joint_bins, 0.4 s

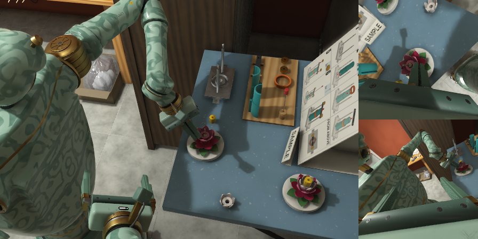R joints 62 26 -20 111 -91 115 -46, 344 -78 1223, -48 82 -31, 85 35 -40, 110. L joints 105 72 -124 141 -162 70 5, 409 264 929, 53 -9 -84, -75 -51 -41, 3. Torso joints 324. Camera 629 -407 1946, -22 56 -80, 96 29 -7

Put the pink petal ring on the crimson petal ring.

128 128 128 128 128 128 128 255 121 126 127 125 120 125 133 9 128
